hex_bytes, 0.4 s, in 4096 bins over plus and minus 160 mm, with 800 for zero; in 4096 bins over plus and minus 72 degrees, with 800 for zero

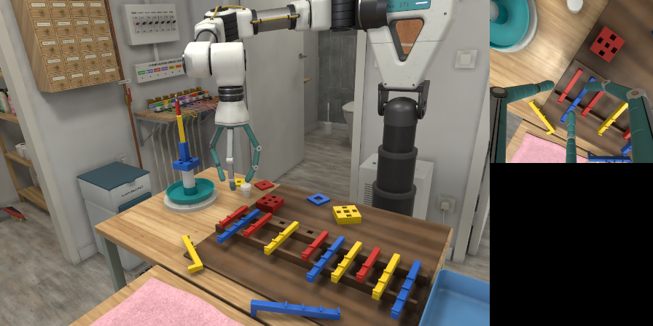R -51 358 770, -4 100 -5, 81 0 -58, 59, tips 0 -39 199, 28 16 200, -31 17 199. Base. Camera 1339, -3 38 93, 100 7 0

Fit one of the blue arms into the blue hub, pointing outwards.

6DD96CA6280A859836B9D8008437FE7CB7E67FC82F7EB7FC800800800
